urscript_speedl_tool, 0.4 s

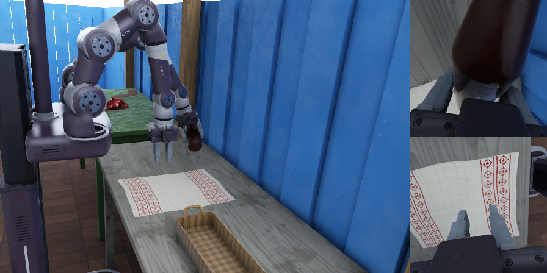R -122 470 1101, 0 100 0, -91 0 -42, 33. L -18 504 1456, 37 93 3, 93 -36 -1, 68. Base. Camera 653, 2 32 95, 100 -7 0

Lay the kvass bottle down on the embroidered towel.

speedl(in_tool([-0.007, 0.006, 0.076, 0.00, -0.01, 0.02]), a=5) # right
rq_move(165) # right
speedl(in_tool([-0.248, -0.007, 0.035, 0.24, -0.62, -0.67]), a=5) # left
rq_move(98) # left
set_base([0.000, 0.000, 0.000])
